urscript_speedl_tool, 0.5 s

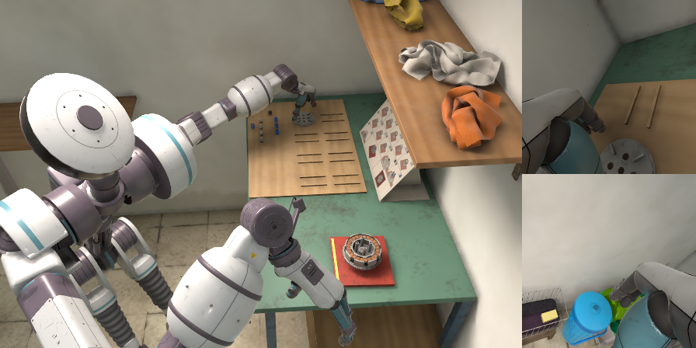R 84 893 507, 0 100 0, 75 0 -66, 119, tips 21 -14 152, 30 130 154, 6 130 155. L 145 1290 1741, -1 100 0, -69 -1 -73, 79, tips 21 11 153, 21 -122 155, 8 -54 93. Base. Camera 1351, -3 69 72, 100 4 0

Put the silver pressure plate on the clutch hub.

speedl(in_tool([0.000, 0.000, 0.000, 0.00, 0.00, 0.00]), a=5) # right
rq_move(0) # right
set_thumb([0.000, 0.000, 0.000]) # right
set_index([0.000, 0.000, 0.000]) # right
set_middle([0.000, 0.000, 0.000]) # right
speedl(in_tool([-0.002, 0.004, 0.038, 0.00, 0.00, 0.00]), a=5) # left
rq_move(85) # left
set_thumb([0.000, 0.000, 0.000]) # left
set_index([0.000, 0.000, 0.000]) # left
set_middle([0.000, 0.000, 0.000]) # left
set_base([0.000, 0.000, 0.000])
